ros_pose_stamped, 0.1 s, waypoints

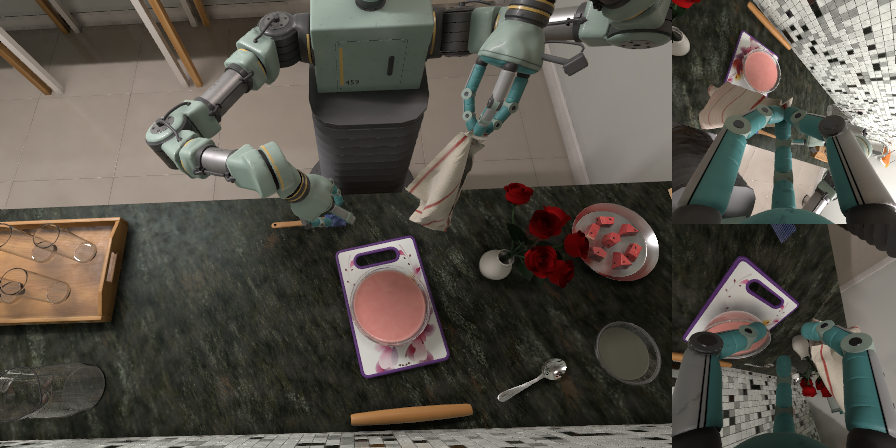R 480 -88 1142, -2 46 -89, -45 79 42, 42, tips 0 -29 146, 25 15 147, -25 14 147. L 436 150 1384, 66 -30 -69, 67 -20 72, 0, tips 0 8 147, 8 -4 147, -6 -5 147. Base. Camera 793 -67 1899, -36 -3 -93, 2 100 -4
right_pose: {position: {x: 0.4803, y: -0.0877, z: 1.1419}, orientation: {x: -0.224, y: 0.945, z: 0.234, w: 0.045}}
right_gripper: {position: 0.0421}
right_thumb: {thumb_x: 0.0000, thumb_y: -0.0295, thumb_z: 0.1463}
right_index: {index_x: 0.0249, index_y: 0.0147, index_z: 0.1468}
right_middle: {middle_x: -0.0249, middle_y: 0.0143, middle_z: 0.1468}
left_pose: {position: {x: 0.4362, y: 0.1504, z: 1.3841}, orientation: {x: 0.750, y: 0.533, z: 0.197, w: 0.339}}
left_gripper: {position: 0.0002}
left_thumb: {thumb_x: 0.0000, thumb_y: 0.0079, thumb_z: 0.1472}
left_index: {index_x: 0.0077, index_y: -0.0037, index_z: 0.1473}
left_middle: {middle_x: -0.0061, middle_y: -0.0049, middle_z: 0.1474}
base: {forward: 0.0000, left: 0.0000, turn_left: 0.000}

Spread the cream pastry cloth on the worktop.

right_pose: {position: {x: 0.4185, y: -0.0414, z: 1.1428}, orientation: {x: -0.351, y: 0.907, z: 0.193, w: 0.129}}
right_gripper: {position: 0.0423}
right_thumb: {thumb_x: 0.0000, thumb_y: -0.0294, thumb_z: 0.1463}
right_index: {index_x: 0.0258, index_y: 0.0153, index_z: 0.1469}
right_middle: {middle_x: -0.0247, middle_y: 0.0145, middle_z: 0.1469}
left_pose: {position: {x: 0.4363, y: 0.1498, z: 1.3841}, orientation: {x: 0.750, y: 0.533, z: 0.197, w: 0.339}}
left_gripper: {position: 0.0358}
left_thumb: {thumb_x: 0.0000, thumb_y: -0.0186, thumb_z: 0.1287}
left_index: {index_x: -0.0252, index_y: 0.0147, index_z: 0.1186}
left_middle: {middle_x: 0.0259, middle_y: 0.0151, middle_z: 0.1182}
